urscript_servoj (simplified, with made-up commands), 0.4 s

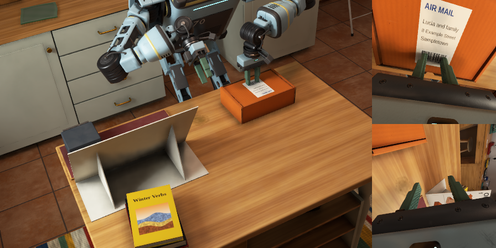R joints 97 50 -57 139 39 -98 -20, 515 -207 182, 76 1 -64, 64 1 76, 60. L joints 130 11 -98 88 96 -84 77, 510 -5 89, 0 0 -100, 1 -100 0, 30. Torso joints 311. Base. Camera 1814 -822 1163, -71 28 -64, 43 90 -9
right: servoj([1.7015, 0.8749, -0.9887, 2.4273, 0.6749, -1.7169, -0.3538])
right: rq_move(117)
left: servoj([2.2638, 0.1881, -1.7076, 1.5400, 1.6814, -1.4578, 1.3438])
left: rq_move(185)
set_torso([0.311])
set_base([0.000, 0.000, 0.0000])

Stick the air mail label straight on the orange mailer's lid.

right: servoj([1.7020, 0.8734, -0.9895, 2.4273, 0.6740, -1.7182, -0.3533])
left: servoj([2.3245, 0.2486, -1.6604, 1.5848, 1.7370, -1.5255, 1.3302])
left: rq_move(181)
